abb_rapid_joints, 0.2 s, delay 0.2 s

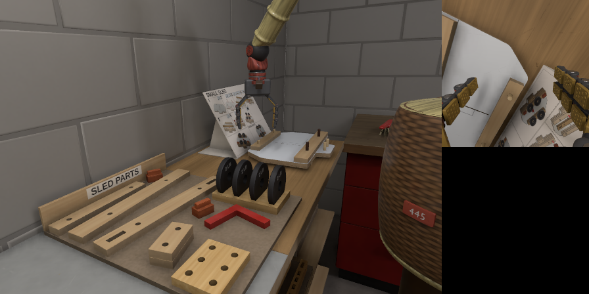R joints 74 37 30 71 0 41 36, 217 -642 139, 0 0 -100, 94 -35 0, 120. Torso joints 424. Base. Camera 707 321 390, -32 -90 -29, -94 34 -3
MoveAbsJ [73.8,37.2,29.9,71.4,0.0,41.1,36.4], vmax, fine, tool0;
g_MoveTo 119.7;
Set_torso [423.8];
Set_base [0.0,0.0,0.0];

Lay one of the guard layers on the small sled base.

MoveAbsJ [65.6,31.0,33.3,78.7,0.2,37.0,32.5], vmax, fine, tool0;
